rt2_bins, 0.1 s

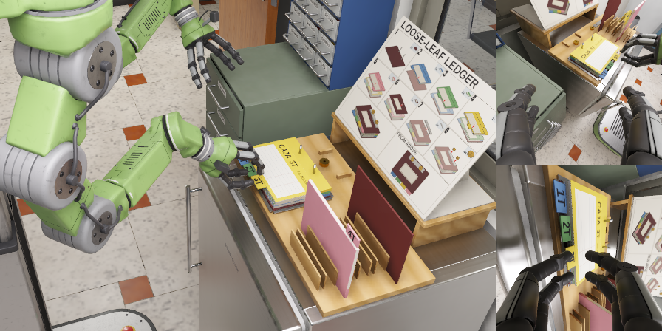R 462 -6 86, 77 1 -64, 64 -1 77, 18, tips 19 -17 146, 18 17 147, -18 17 146, -18 -17 147. L 488 300 173, 35 -64 -69, -81 -58 12, 126, tips 18 74 147, 18 -74 147, -18 -74 147, -18 74 147. Base. Camera 27 -980 1015, 31 70 -65, 93 -36 5

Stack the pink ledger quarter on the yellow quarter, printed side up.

0 133 124 136 128 133 128 217 128 128 128 128 128 128 128 128 128 128 128 128 128 128 128 128 128 128 0 128 128 128 128 128 128 128 128 128 128 128 128 128 128 128
